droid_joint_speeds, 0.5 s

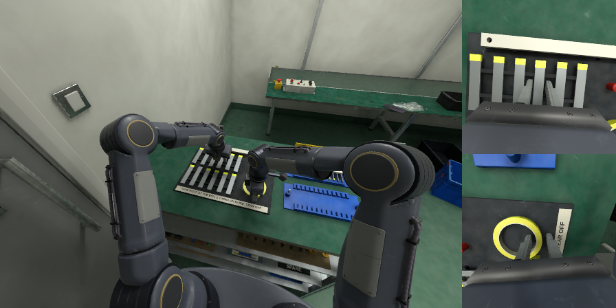R joints -26 47 8 92 -28 56 134, 451 18 25, 0 0 -100, -99 -12 0, 30. L joints 7 43 14 85 -45 42 28, 615 207 25, 34 -1 -94, -3 -100 0, 27. Torso joints 499. Base. Camera 53 21 636, 69 17 -70, 24 -97 0

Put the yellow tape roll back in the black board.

[-0.01, -0.04, 0.01, -0.02, 0.02, 0.06, -0.01, 0.72, 0.06, -0.16, 0.10, 0.06, 0.05, 0.11, -0.06, 0.76, -0.002, 0.000, 0.000, 0.000]
